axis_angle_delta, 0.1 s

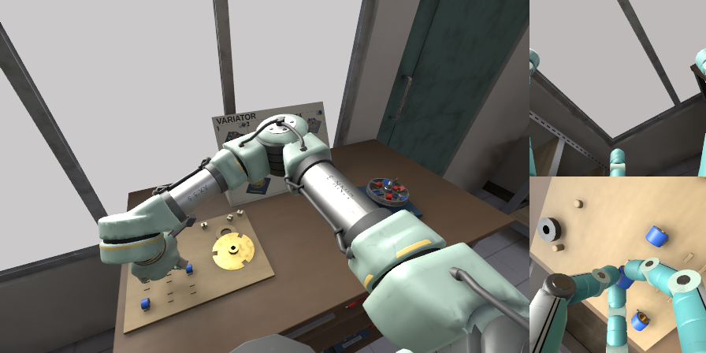R 488 3 66, 42 -5 -90, -90 10 -43, 8, tips 0 -7 146, 14 8 146, -12 6 146. L 398 392 412, 98 -20 -7, -21 -98 -5, 142, tips 0 82 147, 71 -41 147, -71 -41 147. Base. Head -30 36. Camera 101 -40 546, 70 -40 -59, -50 -87 0

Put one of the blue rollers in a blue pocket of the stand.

right position: -0.3 -3.2 3.4; rotation: -0.20 0.12 0.97 3.7; gripper: 0.0; thumb: 0.0 0.6 -0.3; index: -1.1 -0.5 -0.5; middle: 1.2 -0.5 -0.6
left position: 0.0 -0.1 0.0; rotation: 0.81 -0.58 0.02 0.1
base: 0.0 0.0 0.0
head: 0.1 0.0
